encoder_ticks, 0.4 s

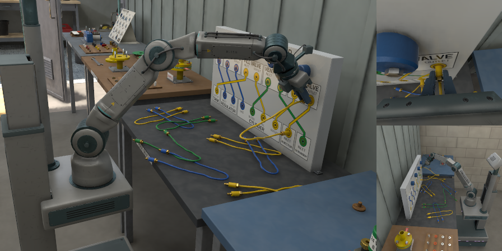R joints 24 34 -19 56 37 60 -43, 695 -333 255, 65 -3 -76, -6 -100 -1, 16. Torso joints 330. Base. Camera -189 -1175 604, 44 82 -37, 89 -46 4
2322,2435,1835,2681,2472,2730,1558,16,330,0,0,2048

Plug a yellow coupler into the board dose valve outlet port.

2322,2437,1835,2678,2471,2734,1559,0,330,0,0,2048
